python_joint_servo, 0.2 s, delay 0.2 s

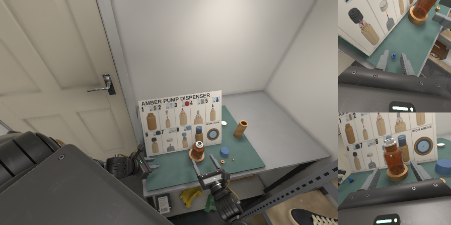R joints 28 17 -89 88 30 -8 -146, 477 88 81, 64 76 -12, 76 -65 0, 84. L joints -7 61 -59 131 23 -43 -142, 342 276 64, 66 -26 -71, -37 -93 0, 33. Torso joints 841. Base. Head 33 46. Camera 119 44 739, 58 38 -72, 55 -84 0
right.servo_j([0.490, 0.298, -1.558, 1.534, 0.526, -0.140, -2.551])
right.gripper.move(0.084)
left.servo_j([-0.121, 1.064, -1.024, 2.278, 0.395, -0.748, -2.479])
left.gripper.move(0.033)
torso.move(0.841)
base.move(0.000, 0.000, 0.000)
head.move(0.578, 0.801)

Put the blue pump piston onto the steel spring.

left.servo_j([-0.109, 1.052, -1.024, 2.266, 0.382, -0.751, -2.472])
